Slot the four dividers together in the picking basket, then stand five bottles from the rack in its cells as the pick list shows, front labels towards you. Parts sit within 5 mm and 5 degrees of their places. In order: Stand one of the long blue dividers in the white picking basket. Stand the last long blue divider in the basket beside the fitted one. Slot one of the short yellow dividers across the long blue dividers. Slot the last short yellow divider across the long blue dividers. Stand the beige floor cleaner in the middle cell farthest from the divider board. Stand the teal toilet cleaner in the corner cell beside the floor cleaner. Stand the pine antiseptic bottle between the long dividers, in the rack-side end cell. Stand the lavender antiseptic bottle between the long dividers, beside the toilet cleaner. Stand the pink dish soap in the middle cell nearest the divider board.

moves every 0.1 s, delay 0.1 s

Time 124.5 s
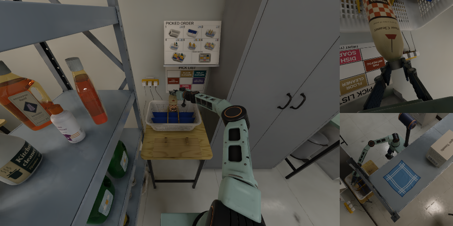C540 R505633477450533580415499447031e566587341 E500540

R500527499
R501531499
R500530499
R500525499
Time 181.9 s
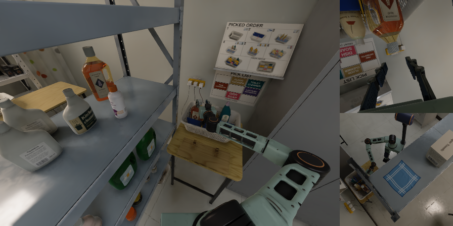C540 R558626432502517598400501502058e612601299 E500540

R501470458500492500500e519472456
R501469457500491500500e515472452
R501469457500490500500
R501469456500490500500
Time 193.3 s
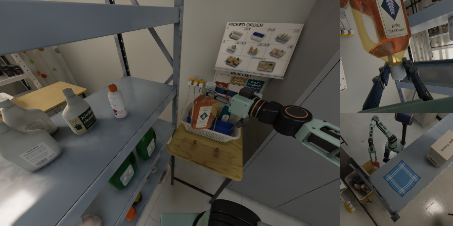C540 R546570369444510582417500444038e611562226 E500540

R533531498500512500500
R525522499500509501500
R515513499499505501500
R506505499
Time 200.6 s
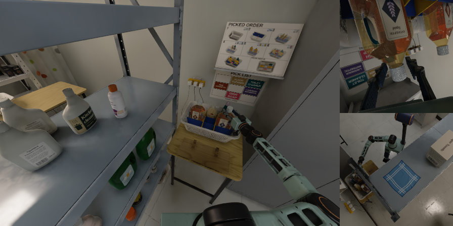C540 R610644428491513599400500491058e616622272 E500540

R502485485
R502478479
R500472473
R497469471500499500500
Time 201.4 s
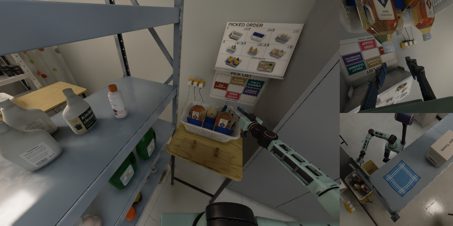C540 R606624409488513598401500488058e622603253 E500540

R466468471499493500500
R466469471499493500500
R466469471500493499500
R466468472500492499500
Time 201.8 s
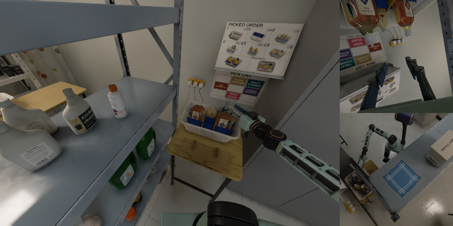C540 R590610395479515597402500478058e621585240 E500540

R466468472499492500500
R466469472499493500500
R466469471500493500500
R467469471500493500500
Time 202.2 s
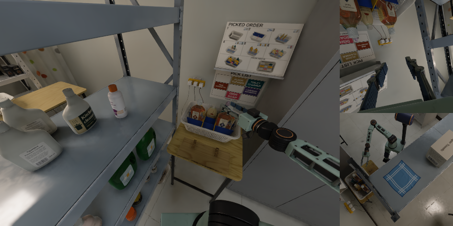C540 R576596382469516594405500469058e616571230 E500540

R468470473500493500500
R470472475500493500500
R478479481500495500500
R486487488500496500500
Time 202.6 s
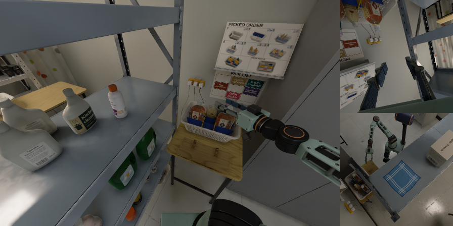C540 R563585372462517591408500461058e611563223 E500540

R493494495
hold
hold
hold
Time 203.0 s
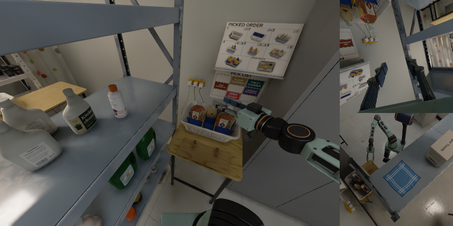C540 R560582368459517590409500458058e609561220 E500540

hold
B496502499
B488505498
B479508496
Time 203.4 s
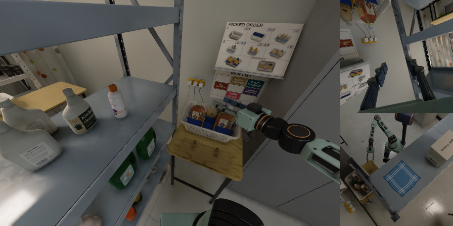C540 R560582368459517589409500458058e609561220 E500540

B470511494
B463514492
B456517491
B450520489
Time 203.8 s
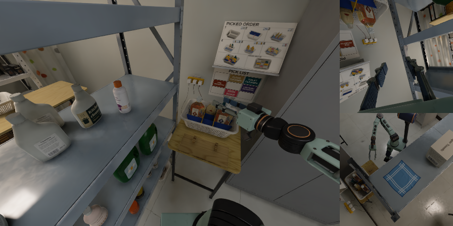C540 R560582368459517589409500458058e609561220 E500540

B445522488
B441523488
B437524487
B436525487
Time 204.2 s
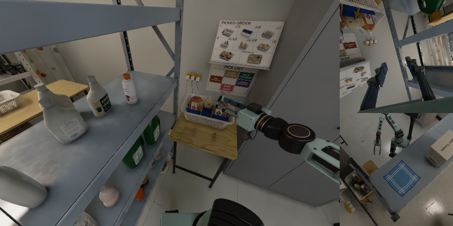C540 R560582368459517589409500458058e609561220 E500540

B437525487
B437525487
B439524487
B441523488
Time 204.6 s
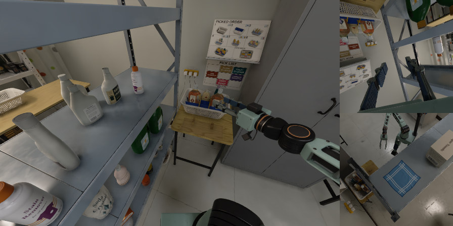C540 R560582369459517590409500458058e608561217 E500540

B446521489
B451519490
B458517491
B464514492
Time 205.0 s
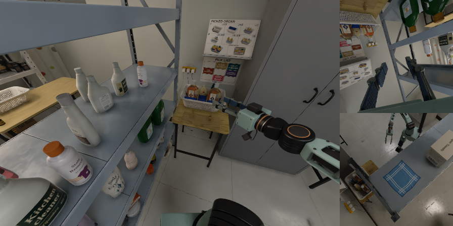C540 R560582369459517590409500458058e609561221 E500540

B472511494
B480508496
B489504498
B495502500
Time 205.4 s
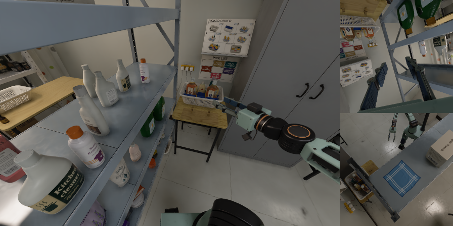C540 R560582369459517590409500458058e609561220 E500540

B492504506
B482510516
B471516525
B461520533
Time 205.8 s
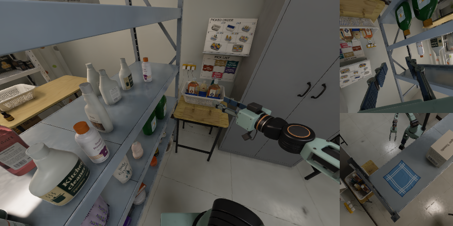C540 R560582368459517589409500458058e609561220 E500540

B453524539
B447527544
B444528547
B443528549
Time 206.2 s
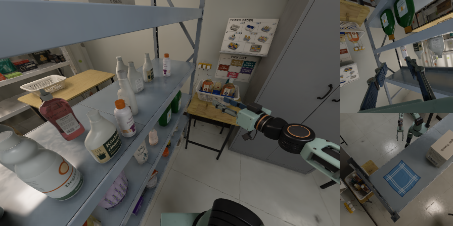C540 R560582369459517589409500458058e609561220 E500540

B443528549
B446527546
B452524541
B458521536
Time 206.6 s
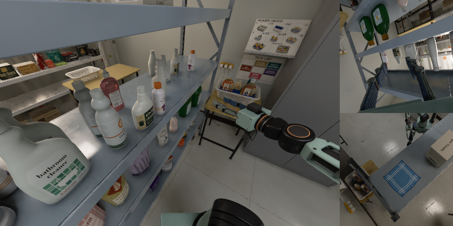C540 R560582369459517590409500458058e609561221 E500540

B467517528
B477513520
B488507512
hold
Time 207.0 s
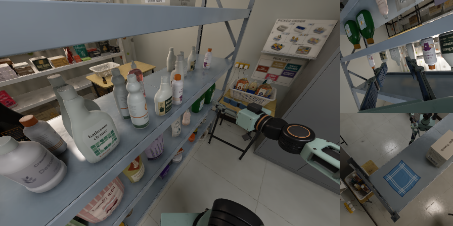C540 R560582369459517590409500458058e609561221 E500540

hold
hold
hold
hold
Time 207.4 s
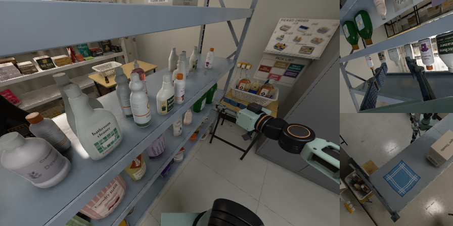C540 R560582369459517590409500458058e609561220 E500540

hold
R496496501500500500510
R492491503499499500500
R484483505498499499500
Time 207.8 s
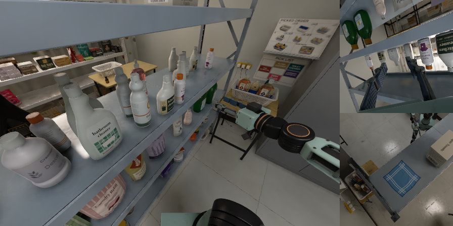C540 R558580369458518589409500458068e608559221 E500540

R478474508498498499500
R471468510498498498500
R468464511498497499500
R464464511499497500500
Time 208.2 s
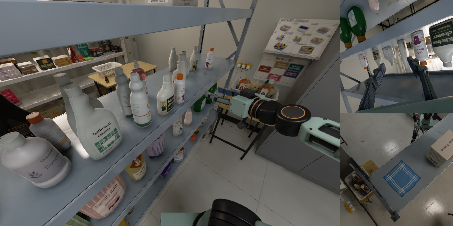C540 R548569373457522588410500456068e604547226 E500540

R463464511500496500500
R461466512502496501500
R461468512503495502500
R461469512503495502500
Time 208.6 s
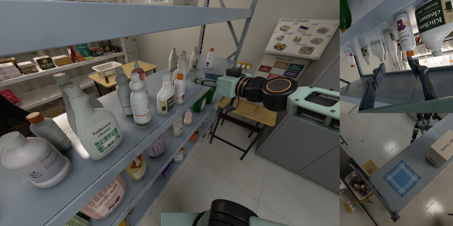C540 R531554378452521585413500451068e597533235 E500540

R460469512504495502500
R459472511504496502500
R459476511502496502500
R456484510501496500500
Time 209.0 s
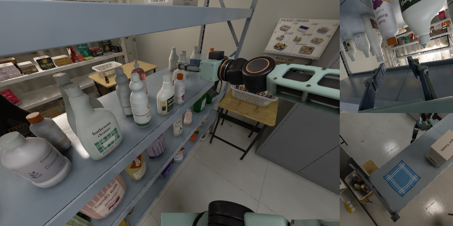C540 R514542383446517582417500445068e593526246 E500540

R453493510500497499500
R452502509499498499500
R450508508497498498500
R450510508497499498500
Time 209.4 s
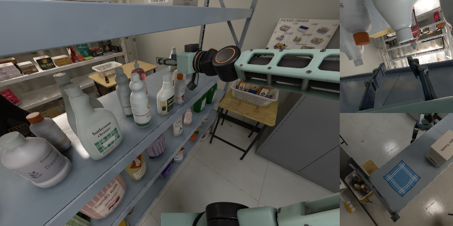C540 R490540388442520579419500441068e580515260 E500540

R449511508497499498500
R451511508497499498500
R457510507497499498500
R467507504498499498500
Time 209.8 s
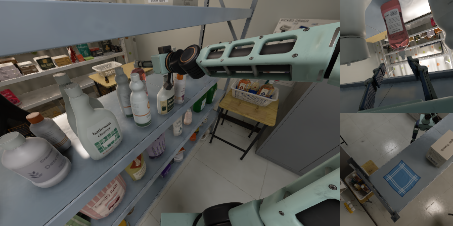C540 R469545391442525577420500440068e564508270 E500540

R480505503
R492502502499500500500
R499501501499500500500
hold
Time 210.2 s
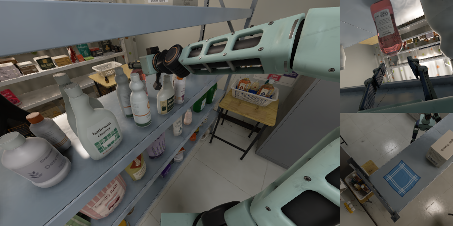C540 R463546392442527577420500439068e559507272 E500540

hold
hold
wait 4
R499501502
R497503506
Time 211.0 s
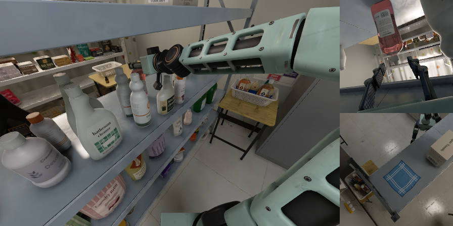C540 R464546392442527577421500439068e558507272 E500540

R493506511
R491508514
R490509516
R490509516500500499500
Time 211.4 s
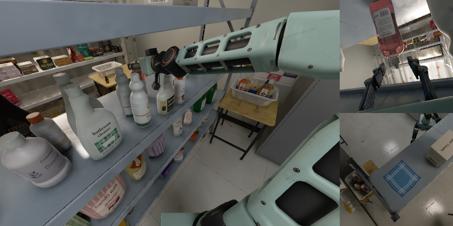C540 R461549397441527576421500439068e556508280 E500540

R492509511
R496506506
R500503502
hold
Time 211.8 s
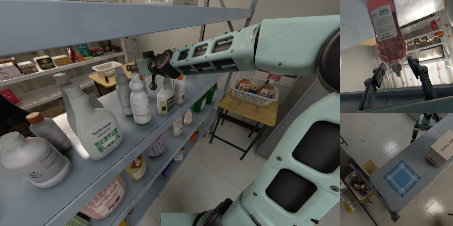C540 R458551401442527576421501439068e554508284 E500540

hold
R499500500500500500460
R500500500500500500460
R500500500500500500460
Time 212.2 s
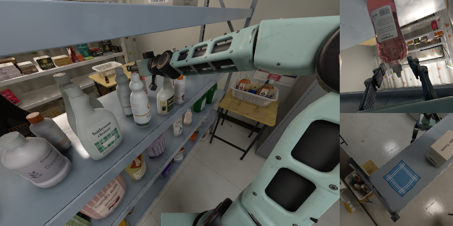C540 R458552401442527576421501439066e554508284 E500540

R500500500500500500460
R500500500500500500460
R500503500499500500490
R501506500499500500475
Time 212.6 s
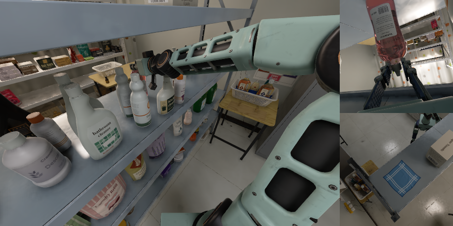C540 R458550402442527577420501439025e554508284 E500540

R500506500
hold
hold
hold
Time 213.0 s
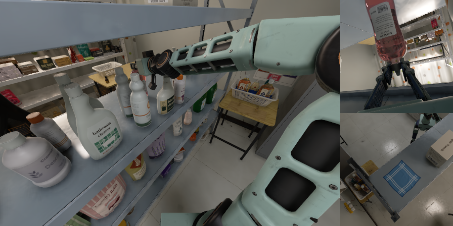C540 R458550402442526577420500440025e554508284 E500540

hold
R501502499498499499500
R503498497
R514492492498499499500
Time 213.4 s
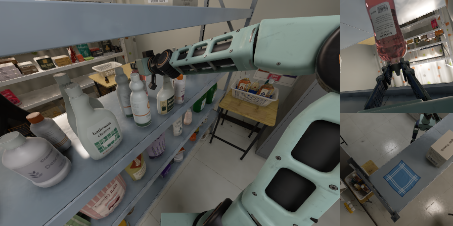C540 R458550401441527576421500439024e554508283 E500540

R525487485499498499500
R534484481500497500500
R537485482501496500500
R533488492501496500500
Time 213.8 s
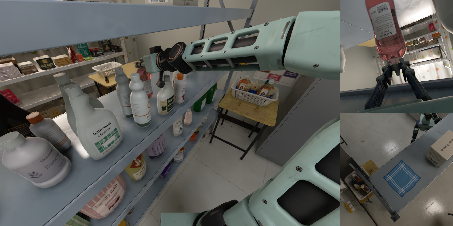C540 R469546395439530574423499436024e565509273 E500540

R528491504501496500500
R522493521501496501500e518512517
R518495535500496501500e511513529
R516497541500497500500e507514536
